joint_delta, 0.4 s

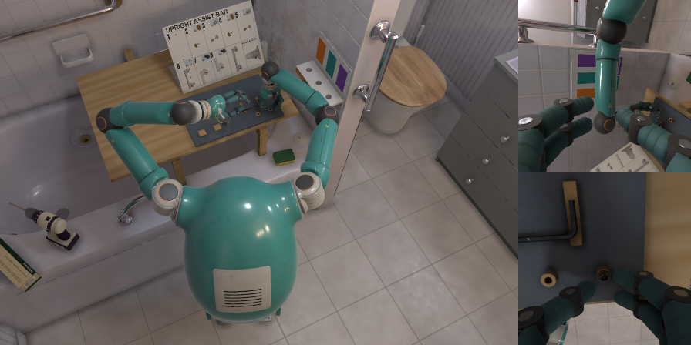R joints 112 51 -66 73 -95 98 -64, 630 -164 844, 3 -6 -100, 36 -93 7, 17, tips 0 -18 145, 12 17 147, -12 17 147. L joints 128 68 -34 135 -91 66 -126, 365 -30 1184, 46 -80 -39, -20 34 -92, 22, tips 0 20 145, 12 -19 146, -12 -19 146. Torso joints 338. Base. Camera -615 2 2329, 52 -5 -85, -7 -100 2

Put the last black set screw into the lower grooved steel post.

R494499498504497493503501t500499500i500500500m500500500 L500500500500500500500501t500500500i500500500m500500500
